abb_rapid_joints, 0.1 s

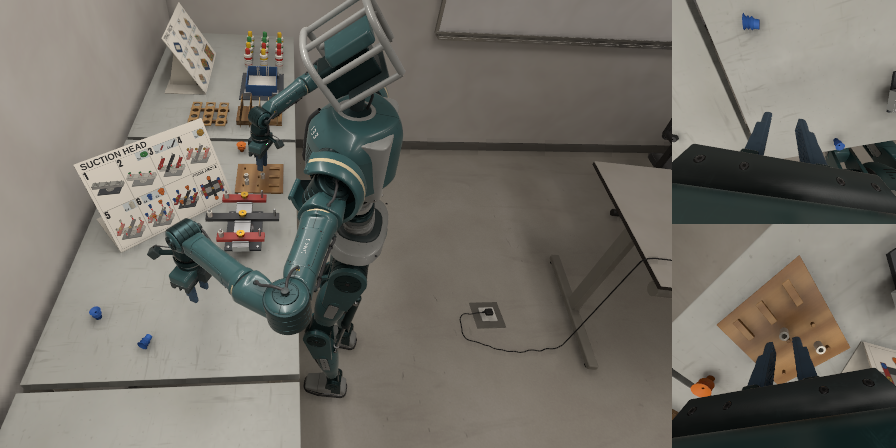R joints 67 59 -92 113 -110 75 64, 388 -250 920, 1 0 -100, 11 99 0, 24. L joints 113 94 -118 122 -94 86 -161, 321 412 1040, 0 0 -100, -16 -99 0, 34. Torso joints 505. Base. Camera -84 974 1970, 9 -69 -72, -97 -21 7
T_ROB_R: MoveAbsJ [67.4,58.5,-92.0,113.1,-109.9,75.0,63.7], vmax, fine, tool0;
T_ROB_R: g_MoveTo 24.5;
T_ROB_L: MoveAbsJ [112.6,94.0,-118.0,122.4,-94.1,86.3,-160.5], vmax, fine, tool0;
T_ROB_L: g_MoveTo 34.1;
Set_torso [504.8];
Set_base [0.0,0.0,0.0];

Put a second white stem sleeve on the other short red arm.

T_ROB_R: MoveAbsJ [67.1,58.3,-92.1,112.8,-110.1,74.9,63.7], vmax, fine, tool0;
Set_base [0.0,0.1,0.0];
